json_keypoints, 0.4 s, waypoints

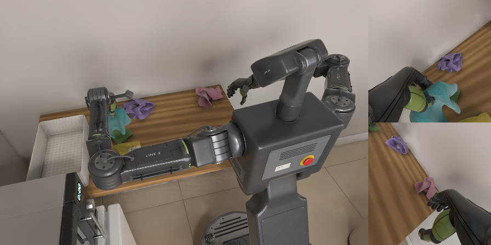R 447 -68 1019, 8 3 -100, 90 43 8, 57, tips 15 11 124, 21 83 126, 4 83 126, -12 83 122, -28 85 109. L 446 507 1102, 8 -1 -100, -99 8 -8, 8, tips 10 -35 124, 22 -57 126, 4 -58 126, -13 -52 122, -27 -52 109. Base. Camera -444 442 1863, 68 -19 -71, -29 -95 -3
{"right": {"points": [438.2, -71.4, 1138.5, 412.8, -84.3, 1015.7, 482.0, -51.2, 1022.0], "thumb": [14.9, 10.8, 124.4], "index": [21.4, 83.1, 125.6], "middle": [4.2, 82.5, 125.8], "ring": [-12.3, 83.0, 121.8], "little": [-27.9, 85.4, 109.0]}, "left": {"points": [436.4, 507.5, 1221.2, 432.2, 507.9, 1100.5, 459.8, 505.7, 1102.7], "thumb": [10.3, -34.8, 124.4], "index": [21.7, -57.3, 125.6], "middle": [4.2, -57.9, 126.3], "ring": [-12.9, -52.4, 122.5], "little": [-27.2, -52.2, 109.4]}, "base": [0.0, 0.0, 0.000]}

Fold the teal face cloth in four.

{"right": {"points": [438.4, -71.5, 1138.4, 413.0, -84.3, 1015.6, 482.2, -51.3, 1022.0], "thumb": [14.5, 10.1, 124.6], "index": [21.3, 83.1, 125.6], "middle": [4.0, 83.0, 126.0], "ring": [-13.0, 83.2, 121.9], "little": [-27.7, 85.2, 108.7]}, "left": {"points": [436.5, 543.6, 1222.5, 436.7, 544.0, 1102.1, 456.5, 547.0, 1103.8], "thumb": [17.3, -56.9, 116.4], "index": [20.4, -45.7, 121.3], "middle": [4.5, -48.9, 122.3], "ring": [-12.4, -48.9, 121.0], "little": [-27.1, -52.2, 109.4]}, "base": [-0.1, 0.0, 0.000]}
